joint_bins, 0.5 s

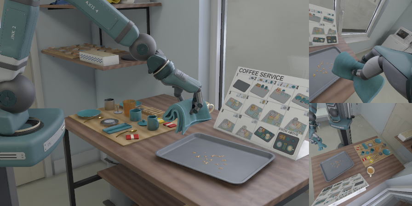R joints -3 8 124 7 29, 565 54 257, 11 29 -95, 94 -34 1, 8, tips 20 29 125, 22 52 126, 5 52 124. Torso joints 623. Base. Camera 509 -963 586, -5 96 -29, 100 4 -2

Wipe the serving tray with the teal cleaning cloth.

95 170 78 141 114 1 128 128 128 128 128 128 128 128 128 128 128 128 128
